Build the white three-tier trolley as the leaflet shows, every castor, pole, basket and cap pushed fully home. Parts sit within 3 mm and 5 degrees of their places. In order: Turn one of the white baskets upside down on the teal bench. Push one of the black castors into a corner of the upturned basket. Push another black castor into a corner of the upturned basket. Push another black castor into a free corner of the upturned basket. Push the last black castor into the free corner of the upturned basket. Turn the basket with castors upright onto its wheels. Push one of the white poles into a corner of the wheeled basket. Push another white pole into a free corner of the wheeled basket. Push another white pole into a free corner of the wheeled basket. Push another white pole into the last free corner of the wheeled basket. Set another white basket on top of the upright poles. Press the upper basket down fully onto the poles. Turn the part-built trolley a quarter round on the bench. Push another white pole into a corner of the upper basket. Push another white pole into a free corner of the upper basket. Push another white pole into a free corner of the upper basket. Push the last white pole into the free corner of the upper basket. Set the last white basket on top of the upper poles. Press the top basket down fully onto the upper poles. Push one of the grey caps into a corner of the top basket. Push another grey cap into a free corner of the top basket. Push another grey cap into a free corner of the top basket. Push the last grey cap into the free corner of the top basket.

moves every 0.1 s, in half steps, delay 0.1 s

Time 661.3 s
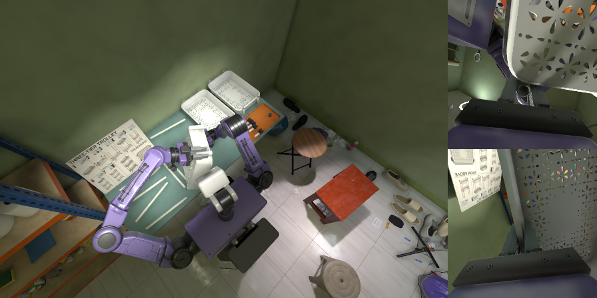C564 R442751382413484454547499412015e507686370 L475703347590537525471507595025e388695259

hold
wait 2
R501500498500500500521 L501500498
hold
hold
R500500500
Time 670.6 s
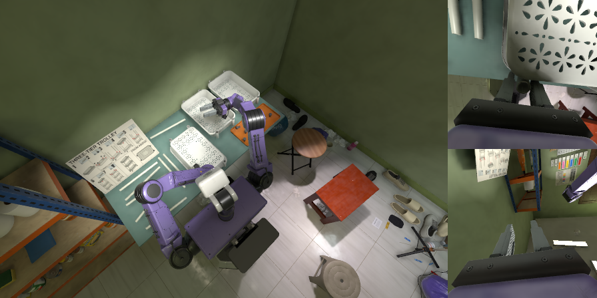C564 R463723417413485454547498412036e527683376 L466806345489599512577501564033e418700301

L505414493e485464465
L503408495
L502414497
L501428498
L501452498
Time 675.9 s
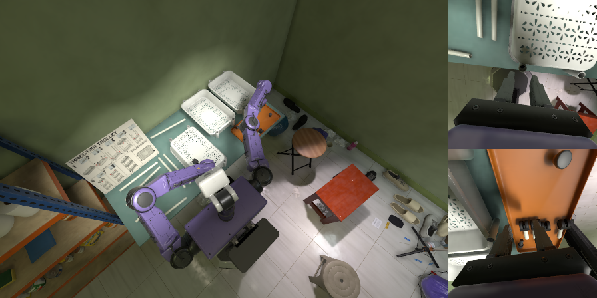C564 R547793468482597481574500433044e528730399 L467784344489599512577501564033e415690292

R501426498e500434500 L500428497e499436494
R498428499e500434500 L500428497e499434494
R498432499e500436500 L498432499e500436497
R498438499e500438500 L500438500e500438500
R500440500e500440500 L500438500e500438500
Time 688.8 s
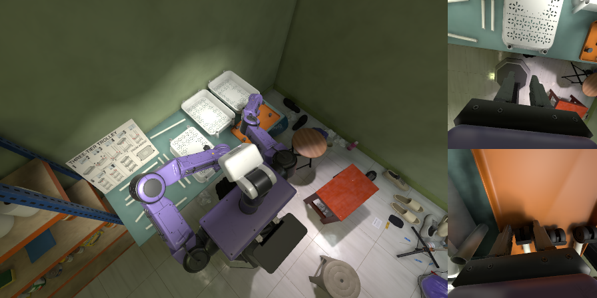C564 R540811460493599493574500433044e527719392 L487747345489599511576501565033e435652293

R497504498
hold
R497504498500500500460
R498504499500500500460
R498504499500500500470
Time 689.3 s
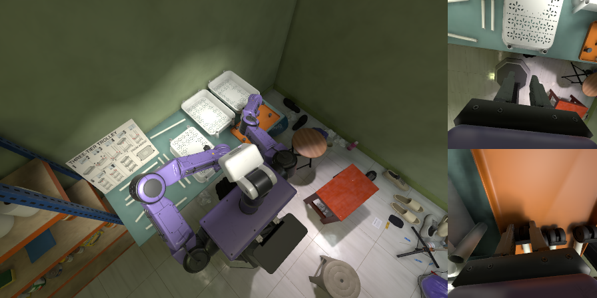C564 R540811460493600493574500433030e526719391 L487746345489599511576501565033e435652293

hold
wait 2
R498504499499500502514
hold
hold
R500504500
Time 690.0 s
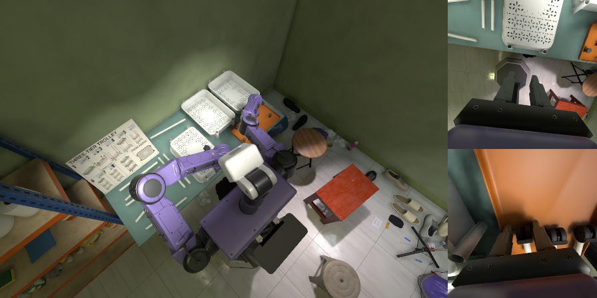C564 R540811460493599493574500433043e526718391 L487747345489599511576501565033e435652293

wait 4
R500498500
R500490500
R503474502
R507452507
R516436516
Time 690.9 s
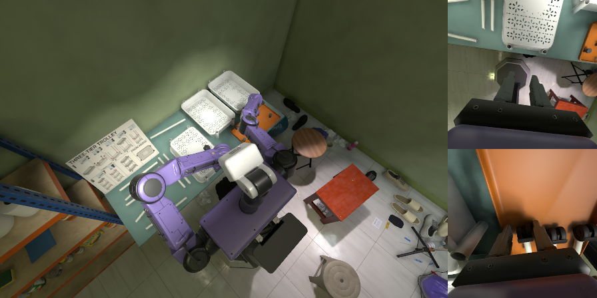C564 R540809460493599492574500433044e526718391 L487747345489599511576501565033e435652293

R528424530
R535428537
R534438539
R526458528
hold
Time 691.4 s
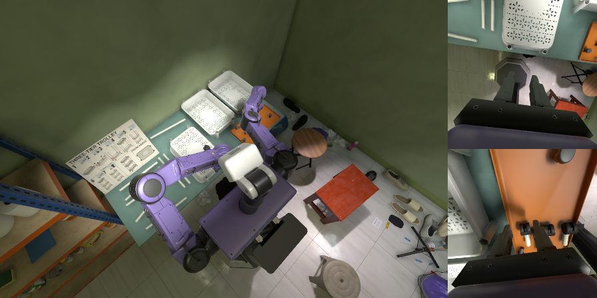C564 R545797465493599492574500433044e528712394 L487747345489599511576501565033e435652293

hold
hold
hold
hold
R502500501
hold
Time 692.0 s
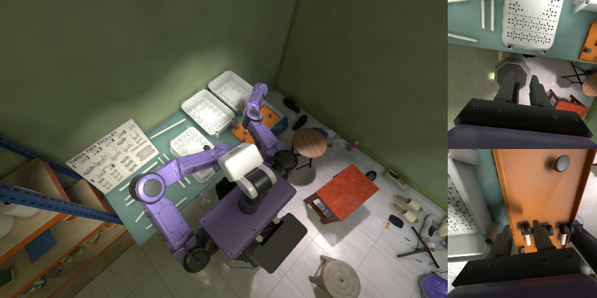C564 R546795467493599492574500433044e530711395 L487747345489599511576501565033e435652293

hold
hold
R500502497495500504490
R501506496490500508500
R500516493484500513500
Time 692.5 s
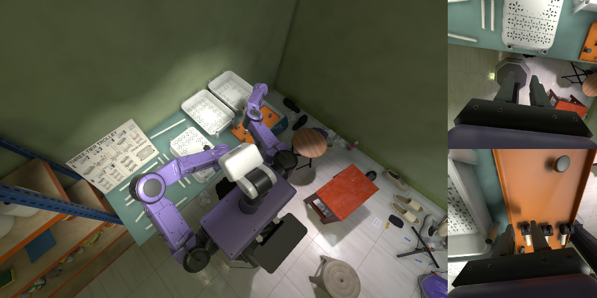C564 R546795467493599492574500433034e530711395 L487747345489599511576501565033e435652293

R499528492480500518500
R499544492484500516500
R496558492489502512500
R496564492
R496560492e600556497
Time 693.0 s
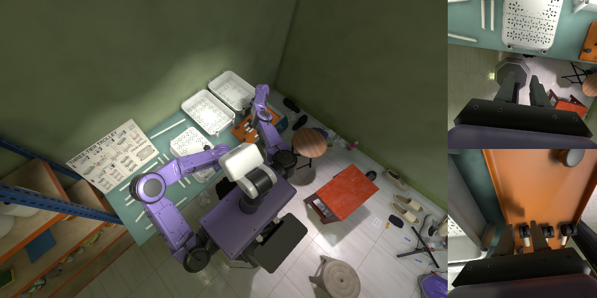C564 R546802466484597481574500433034e543717398 L487747345489599511576501565033e435652293

R496548492e578542494
R492536490e538526495
R485526482e459500496
R477514477e410484495
R472506470e393474493
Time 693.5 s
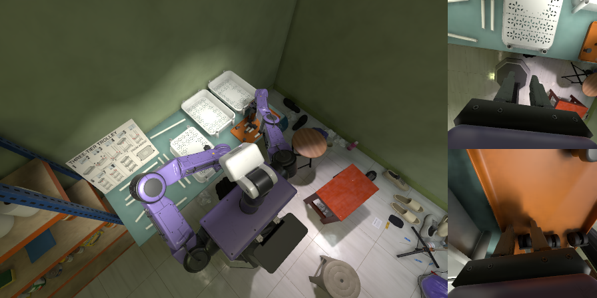C564 R545810464482597481573500432034e554724397 L488747345489599511576501565033e435652293

R471502465
R476502471
R482504477
hold
R493504493
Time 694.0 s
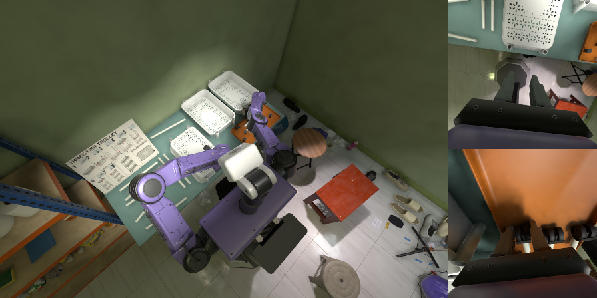C564 R540811459483597482573500432034e537720395 L487747345489599511576501565033e435652293

hold
R497504498
hold
R498504499499500502466
hold
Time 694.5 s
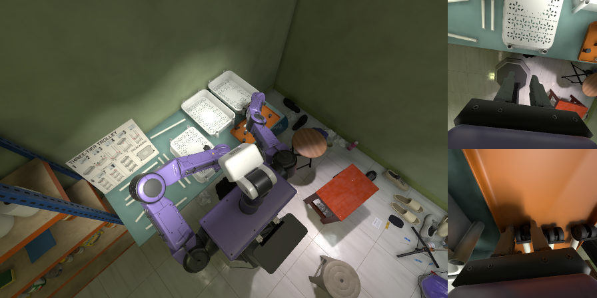C564 R540811458483597482574500432034e536720395 L487747345489599511576501565033e435652293

hold
hold
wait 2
R500504500500500500510
R500504500500500500504
hold
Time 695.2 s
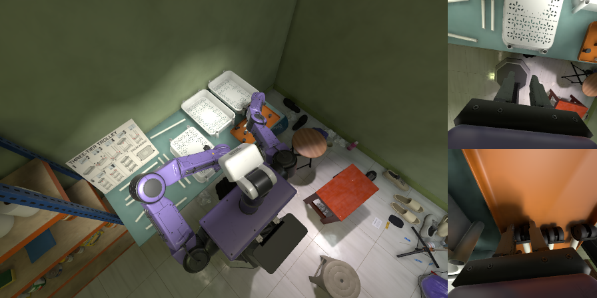C564 R539811458482597481574500432035e536720395 L487747345489599511576501565033e435652293

hold
R500504500
hold
R500498500
R500488500
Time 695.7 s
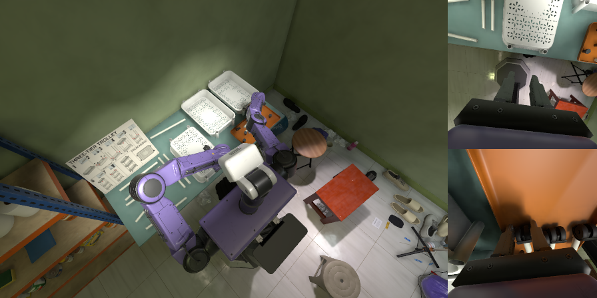C564 R539811458483597481574500432034e536720395 L487747345489599511576501565033e435652293

R502472504
R509452509
R519436518
R531426532
R537428541
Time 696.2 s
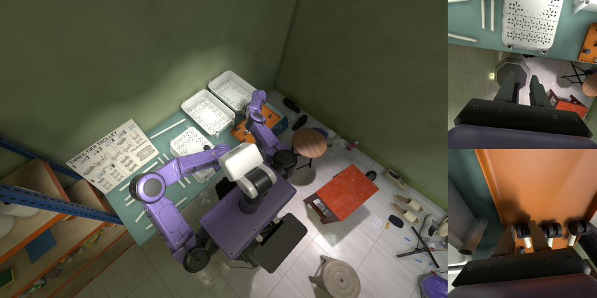C564 R540807459482597481574500432034e534716395 L487747345489599511576501565033e435652293

R537440541
R528460530
R517476517
hold
hold
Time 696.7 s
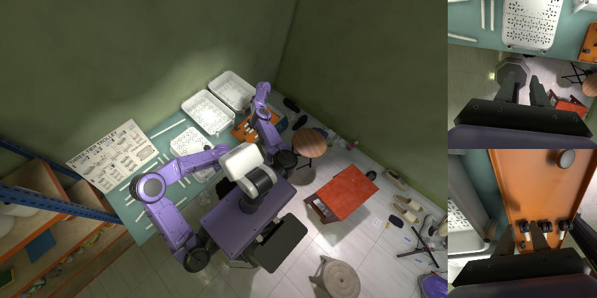C564 R546795466482597481574500432034e541713398 L487747345489599511576501565033e435652293

hold
hold
hold
hold
R497500498501506498540 L491498499
R495500497500512497540 L482496497
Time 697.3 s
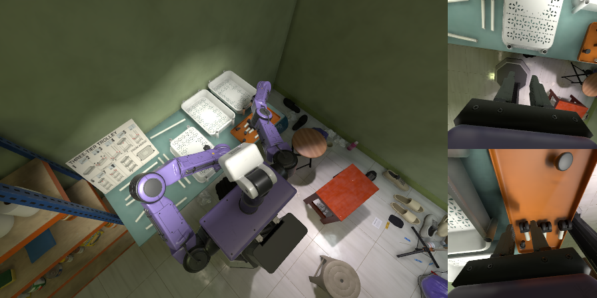C564 R547794466482597481574500432034e542713399 L487747345489599511576501565033e435652293

R491500491499526494540 L465494497503500502500
R489500488500536493520 L449492496505500503500
R486502485500546490500 L437492495507500505500
R485502482501550488500 L433490494508500506500
R485502482501554488500 L429490494508500506500
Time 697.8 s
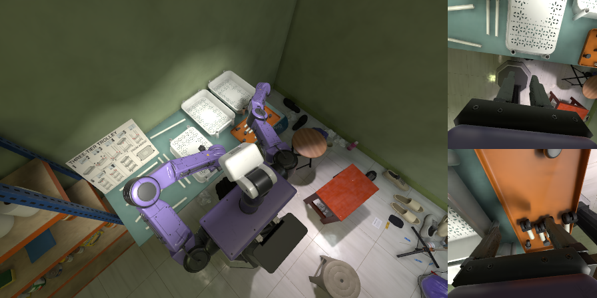C564 R545795465483597484562498422094e536711397 L481746345488598513576501565033e432651289

R485502482501554488500 L430490495507500507500
R485502482500554490500 L430490495507500507500e462500456
R485502482500554490500 L431490493
R484500484500554490500 L431490493
R484500484501554488500 L430490492
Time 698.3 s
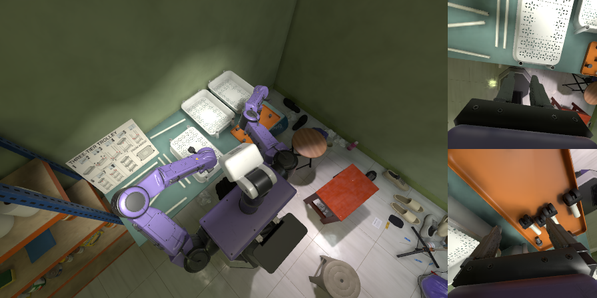C564 R542795461485598490528495404094e526710393 L467744344484597518576500565033e425651281

R484500484501554488500 L430492492
R485502482501554488500 L430492492
R485502482501554488500 L431492490497500498500
R485500482502554490500 L431492490495500497500
R485500482501554491500 L432492489492500494500
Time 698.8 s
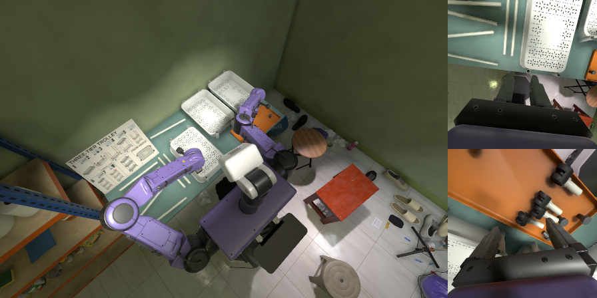C564 R539795458490599495492494400094e517710388 L454742342484597518576500565033e417652273

R485500482501554491500 L432492489492500494500
R485500482500554490500 L434492490492500494500e466526461
R485500482501554488500 L434494490492500494500
R485500482501554488500 L433494492493500495500
R487500484502550490500 L435494491
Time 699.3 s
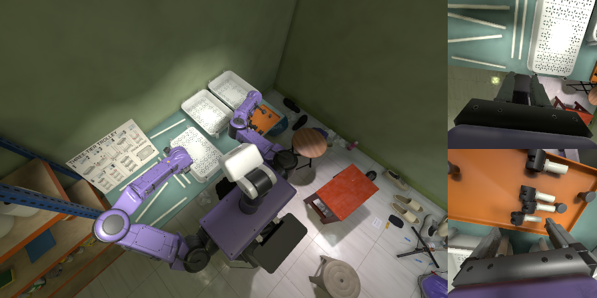C564 R537795455495600498461496408094e511711383 L442741341488598514576501565033e411656265

R488500486501542491500 L444494492
R491500489502532494500 L457494494
L473496496
hold
hold
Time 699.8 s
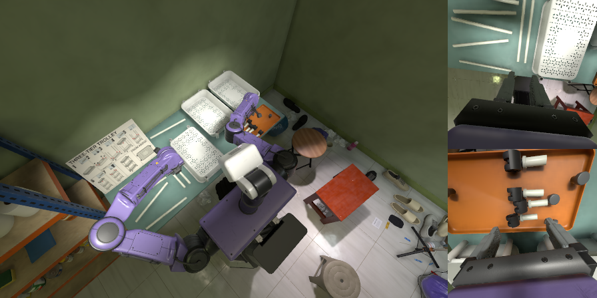C564 R535795453500600501437501422094e507712378 L432740339489599512576501565033e407659259

hold
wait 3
R500514500
R502530501
R503552500500502500500
R503566500
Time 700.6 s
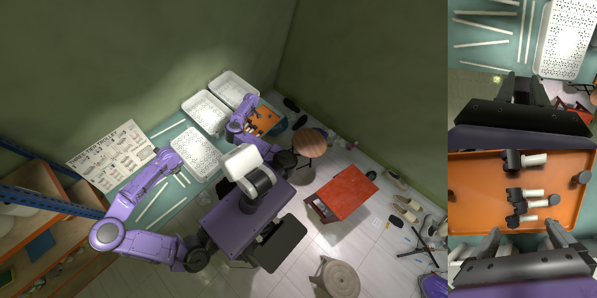C564 R535797453500600500437500422094e507713378 L432739339489599512576501565033e407659259

R503568500
R502562501
R502548501
R500536500
R500524500500500500500
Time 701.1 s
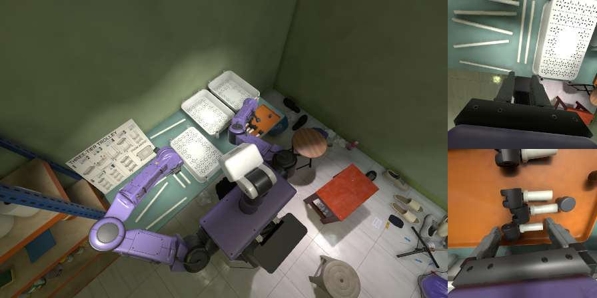C564 R535809453500600500436500423094e511720380 L432739339489599512576501565033e407659259

hold
hold
hold
hold
R501500498500500500460
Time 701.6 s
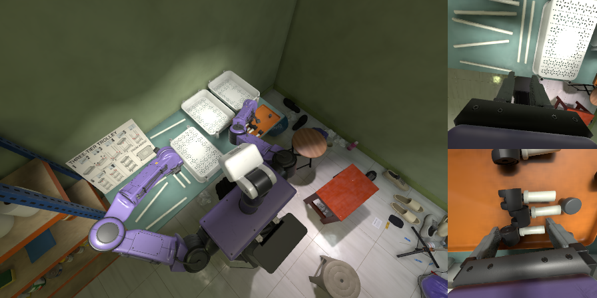C564 R535811453500600500436500423094e512721380 L432739339489599512576501565033e407659259

R501500498500500500460
R498500499500500500460
R498500499500500500490
R500498500500500500490
R500498500500500500490
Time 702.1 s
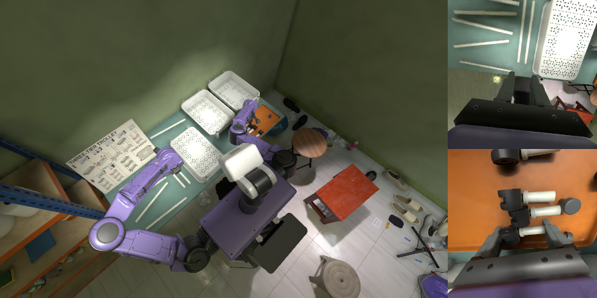C564 R535811453500600500436500423080e512721380 L432739339489599512576501565033e407659259

hold
hold
R500500500
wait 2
R505498503
R510498510
R517498514
R518500515500500500514
R515500513
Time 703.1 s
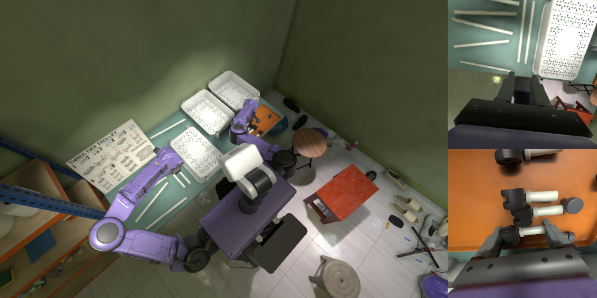C564 R536811454500600500436500423080e513721381 L432739339489599512576501565033e407659259

hold
hold
R502500501
hold
hold
R500494500
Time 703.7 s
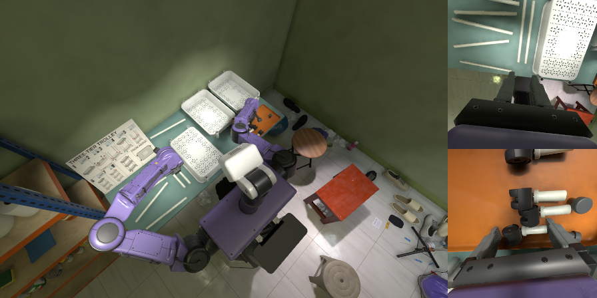C564 R538811456500600500436500423094e515722382 L432739339489599512576501565033e407659259

R500484500
R500460500
R500440500
R500430500
R498436499
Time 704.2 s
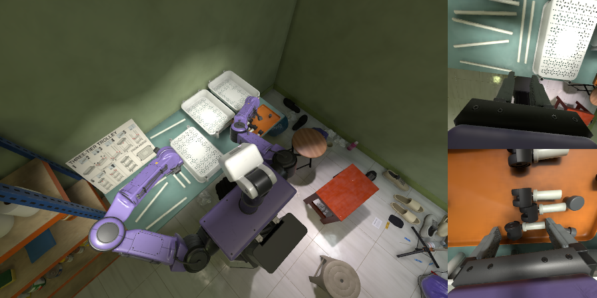C564 R538806456500600500436500423094e513719382 L432740339489599512576501565033e407659259

R500456500
hold
hold
hold
hold
R500500500499494502460
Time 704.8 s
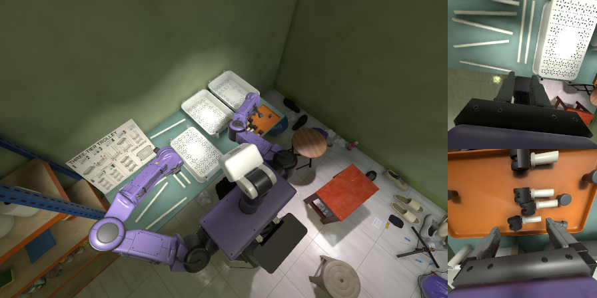C564 R538799456500600500436500423094e511715382 L432739339489599512576501565033e407659259

R503500500500488503460
R506500502500476507465
R508502503501466508500
R508502506499458512500
R508502506499452512500
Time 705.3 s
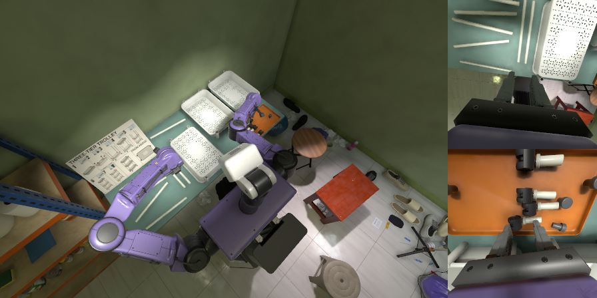C564 R539799456498600500444499417044e512714383 L432739339489599512576501565033e407659259

R510500507499450512500
R510498507499448512500
R508498506498448510500
R508496506498448510500
R508498506498448510500
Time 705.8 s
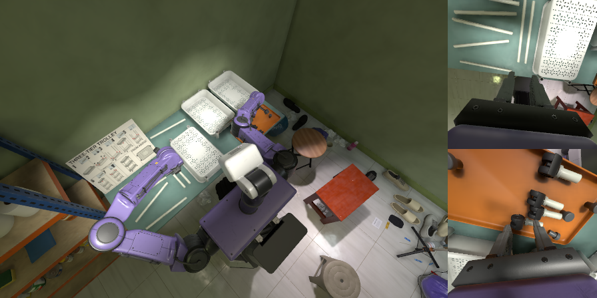C564 R540799457491600497473495404044e516712387 L432739339489599512576501565033e407659259

R510496507499450509500
R509496509499450509500
R509494509499450509500
R507494507500448510500
R507494507500448510500
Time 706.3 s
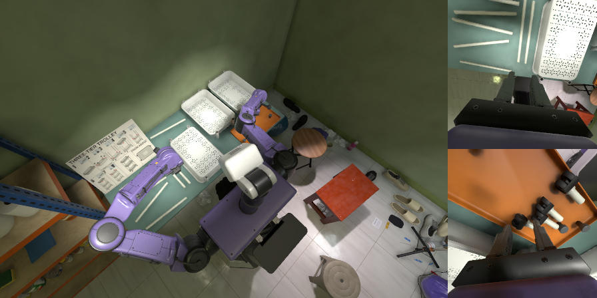C564 R542798458487599492506493400044e521711391 L432739339489599512576501565033e407659259

R507492507501448508500
R506492509501448508500
R504492508501448508500
R503492510501448508500
R503490510500448510500
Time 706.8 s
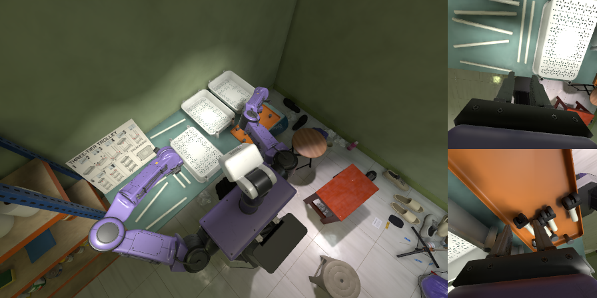C564 R543797460484598488539495408044e526710394 L432739339489599512576501565033e407659259

R503490510500448510500
R503490510500450510500
R501492508501454508500
R500494507500462507500
R499498504499472504500
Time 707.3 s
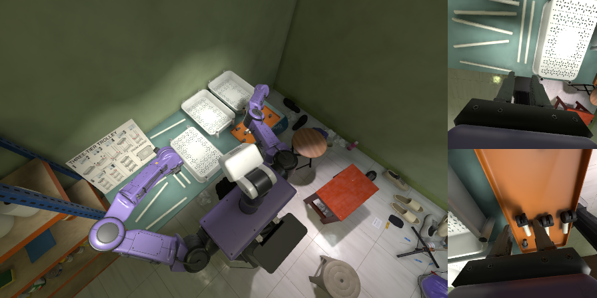C564 R543796462483597482568498426044e532711396 L432739339489599512576501565033e407659259

hold
R499500502
hold
hold
hold
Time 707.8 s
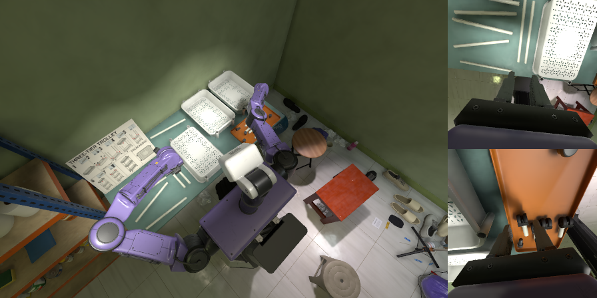C564 R543795462484597480576499435044e535711397 L432739339489599512576501565033e407659259

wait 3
Re507486505
Re510478507
Re516470512
R501498498502498501500
R498494496502496501500e503472507
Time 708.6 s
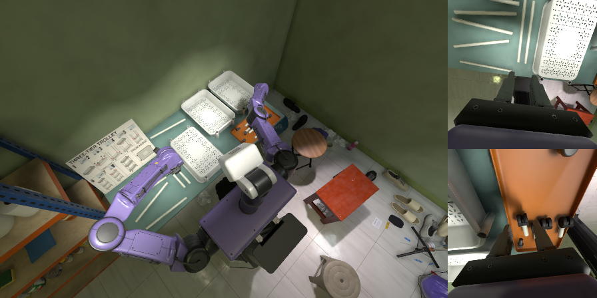C564 R543795462484597480576499435044e536709398 L432739339489599512576501565033e407659259

R494490488502492501500
R487486476503486502500
R480484459506476502500
R471486440509466501500
R463488425512458501500
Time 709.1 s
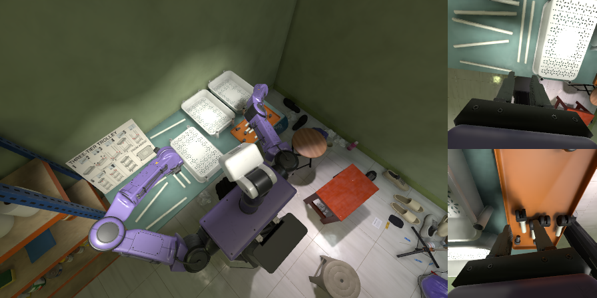C564 R541794459484597481581502441044e533702398 L432739339489599512576501565033e407659259

R456490413512452501500
R454490406512450501500
R452492405512448501500
R452490405513448499500
R451490407514448500500
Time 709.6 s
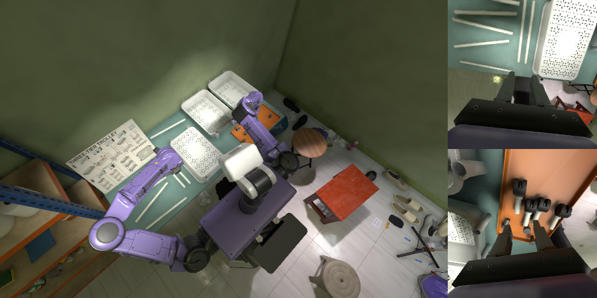C564 R533792443488598485595507469044e518689389 L432740339489599512576501565033e407659259

R450486408514450500500e447430433
R450484408514450500500e454434433
R449482410514450500500e466428434
R449480410516450499500e481420437
R449478413516450499500e499412446
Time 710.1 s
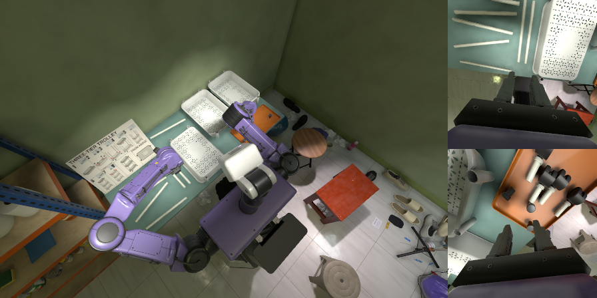C564 R524789426492599492600509502044e507676377 L432740339489599512576501565033e407659259

R448474414517450500500e515406452
R447472416517450500500e522410455
R446468418519450501500e532412459
R444466419519450501500e532420454
R445462422518450503500
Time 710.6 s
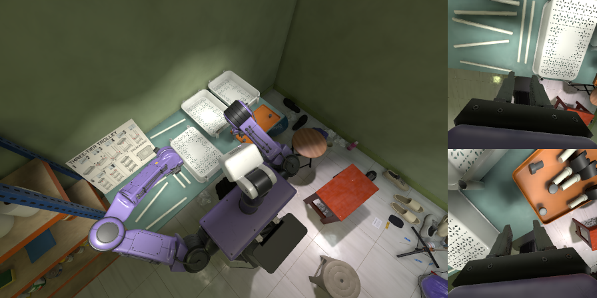C564 R514784410493600502594506534044e509660367 L432739339489599512576501565033e407659259

R447460423518450503500
R449458427518454503500
R453460435516458502500
R462466449513468502500
R474476464509478501500
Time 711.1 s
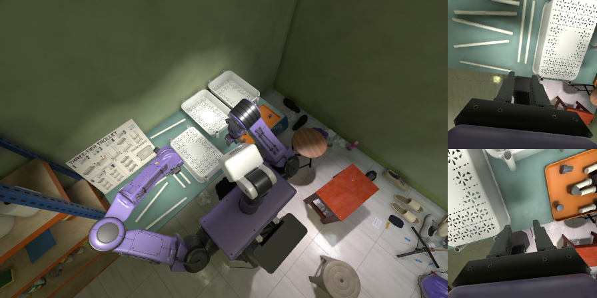C564 R504777397490599511579501561044e514647358 L432739339489599512576501565033e407659259

R485486480
hold
hold
hold
hold
B500500499
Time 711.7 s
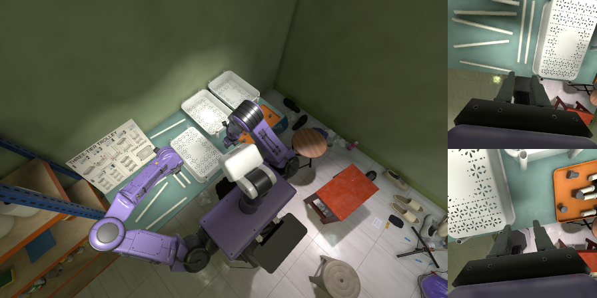C564 R501775393488598513574500567044e516643354 L432739339489599512576501565033e407659259

B500500495
B500500488
B499500479
L503500502 B499500471
R504500501 B499500463
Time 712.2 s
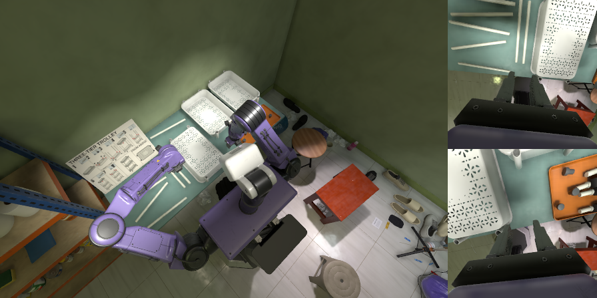C564 R504775394489598513576500565044e518643354 L433740342489599512578501563033e407659262

B499500456
B499500449
B499500443
B499500437
L502500501 B498500431
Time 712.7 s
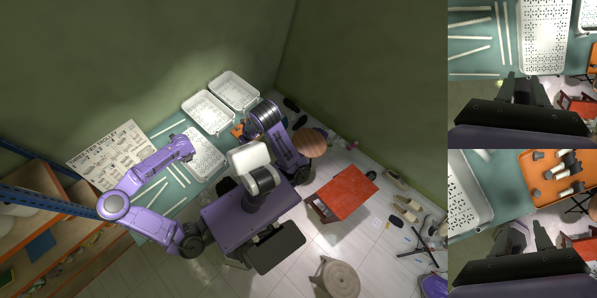C564 R526775395491598515586500551044e531643354 L447740357492599514588501548033e407659280

B498500426
R503500500 B498500421
B498500417
B498500414
B498500412
